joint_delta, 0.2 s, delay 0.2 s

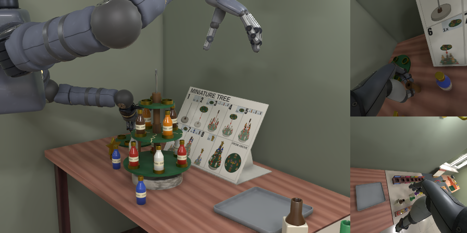R joints 114 60 -85 99 -108 97 -120, 554 -356 1294, 0 0 -100, 90 -45 0, 96, tips 15 -12 123, 21 106 124, 4 106 125, -13 107 122, -28 104 102. L joints 22 41 -40 98 8 -89 90, 515 347 843, 0 0 -100, -57 -82 0, 15, tips 15 -31 125, 25 -61 126, 6 -62 125, -10 -43 56, -22 -42 51. Torso joints 789. Base. Camera 34 -1324 1409, 35 90 -26, 93 -36 0

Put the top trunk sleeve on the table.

R500499500499500500500500t500500500 L501500500500501500499500t499501500i500499500m500499501r500500500l500500500
